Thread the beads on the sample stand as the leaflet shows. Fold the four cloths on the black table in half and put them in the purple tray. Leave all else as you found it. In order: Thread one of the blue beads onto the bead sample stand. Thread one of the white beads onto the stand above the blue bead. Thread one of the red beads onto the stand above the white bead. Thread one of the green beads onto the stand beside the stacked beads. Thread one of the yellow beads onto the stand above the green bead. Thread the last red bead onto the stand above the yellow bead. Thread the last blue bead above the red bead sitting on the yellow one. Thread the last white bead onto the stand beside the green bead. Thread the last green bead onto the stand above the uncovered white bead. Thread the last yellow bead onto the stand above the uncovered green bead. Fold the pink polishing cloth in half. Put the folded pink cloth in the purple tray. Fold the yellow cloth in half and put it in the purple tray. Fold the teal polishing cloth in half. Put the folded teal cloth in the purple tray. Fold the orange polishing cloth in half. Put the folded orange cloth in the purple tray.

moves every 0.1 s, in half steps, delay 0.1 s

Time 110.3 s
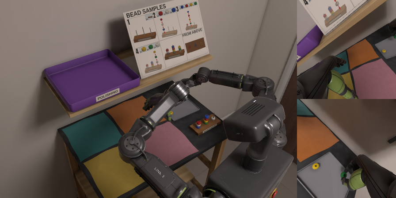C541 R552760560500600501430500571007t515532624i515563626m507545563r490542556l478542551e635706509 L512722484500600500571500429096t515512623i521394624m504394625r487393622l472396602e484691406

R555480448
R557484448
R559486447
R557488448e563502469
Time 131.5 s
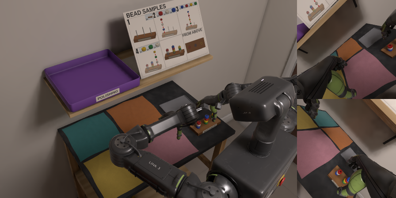C541 R573747505500600500424500565073t515504625i521591626m504594625r488592622l473590609e667690495 L527736468500600500551500414077t515499624i521407625m504407625r488408622l472405607e477689401

R479516467t500504500i500496500m500498500l500501500 L518550478500508500500t500499500i500503500m500502500r500502500l500502501e500538498
R480514471500498500500t500501500i499500500m500499500r500498500l500501500 L515546481502506500500t500494500i500504500m500502500r500502500l500503501
R486510478500498500500t500506500i500498500m500498500 L511536485500506500500t500484499i500510499m500505499
R491506484t500499500e487494507 L508524490500504500500t500499500i500501500m500501500
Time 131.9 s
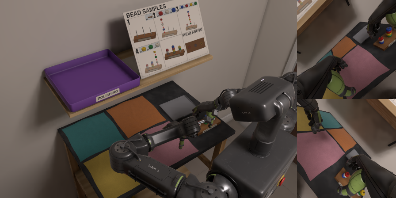C541 R568751499501600500423501563068t515506625i521588626m504590625r488588622l473589609e661690499 L531748464500600500545500411068t515494625i521412625m504410625r488411622l472409609e477697400

R496502491t500503500i500497500m500499500e491492504 L505512493m500502500
Rt500499500i500501500
R499498496t500505500i500498500m500499500
Rt500499500i500499500
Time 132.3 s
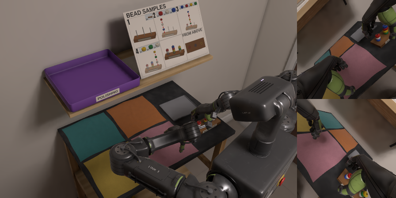C541 R566752497500600500422500563065t515508625i521587626m504589625r488588622l473589609e659689500 L532752463500600500543500410064t515492625i521414625m504413625r488412622l472411609e477699400

Rt500504500i500497500m500499500
Rt500497500i500501500m500498500
Ri500501500
L499496496
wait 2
